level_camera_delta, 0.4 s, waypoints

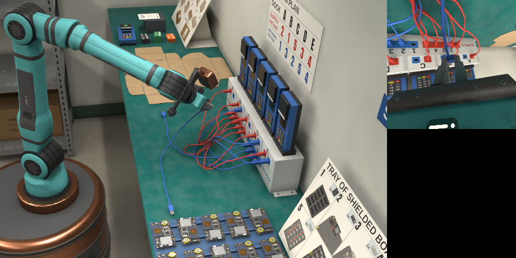R 77 939 1496, 54 66 52, -68 -1 73, 14. Base. Camera 1098, 2 57 82, 100 -3 0

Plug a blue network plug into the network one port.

R582539455499537500486 B500500500
